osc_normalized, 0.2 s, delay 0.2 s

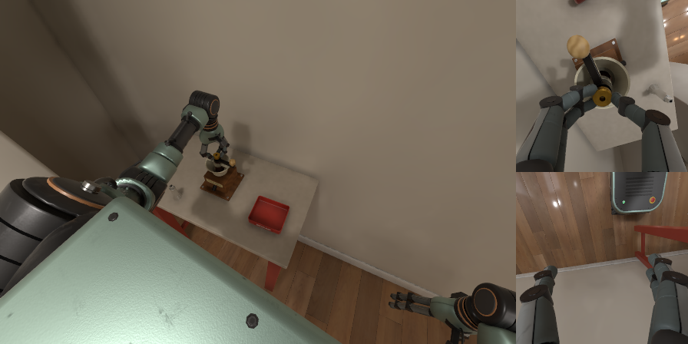R 365 -311 169, 0 0 -100, 0 100 0, 126, tips 0 -75 146, 12 74 147, -12 74 147. L 506 470 197, 0 0 -100, -94 34 0, 18, tips 0 20 144, 12 -15 146, -12 -15 146. Base. Head 32 54. Camera 116 40 848, 50 31 -81, 52 -85 0

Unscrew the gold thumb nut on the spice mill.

[0.000, 0.000, 0.000, 0.000, 0.000, 0.000, -1.00, 0.000, 0.000, 0.000, 0.000, 0.000, 0.000, 0.000, 0.000, 0.000, -0.001, 0.001, -0.006, 0.003, 0.001, 0.650, 0.96, 0.000, -0.009, -0.004, 0.000, 0.007, 0.001, 0.000, 0.006, -0.004, 0.000, 0.000, 0.000, 0.000, 0.000]
